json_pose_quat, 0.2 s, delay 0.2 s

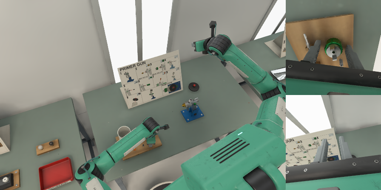R 635 -485 447, 75 -20 -63, -26 -97 0, 26. L 449 -66 39, 0 0 -100, -87 49 0, 58. Base. Camera 114 189 1180, 46 -29 -84, -55 -84 -1
{"right": {"position": [0.635, -0.485, 0.447], "rotation": [0.054, 0.895, -0.118, 0.426], "gripper": 0.026}, "left": {"position": [0.449, -0.066, 0.039], "rotation": [0.002, -0.507, 0.862, 0.000], "gripper": 0.058}, "base": [0.000, 0.000, 0.000]}

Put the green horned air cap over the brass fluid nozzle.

{"left": {"rotation": [0.002, -0.507, 0.862, 0.001], "gripper": 0.001}}
